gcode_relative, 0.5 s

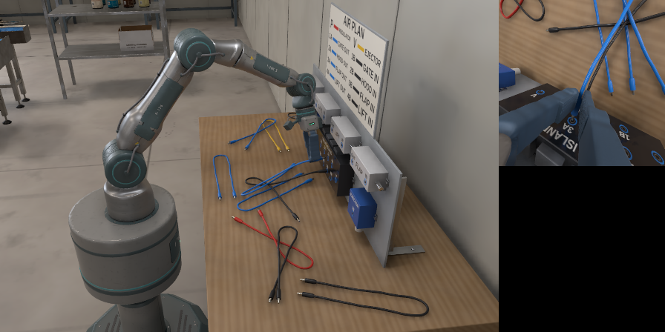R 636 113 917, 18 -32 -93, -10 93 -34, 8. Base. Camera 414 -1222 1663, 0 87 -50, 100 -1 -1

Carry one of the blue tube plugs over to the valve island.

G91 G1 X5.7 Y0.1 Z-3.1 A0.3 B-0.3 C0.0 S5.6
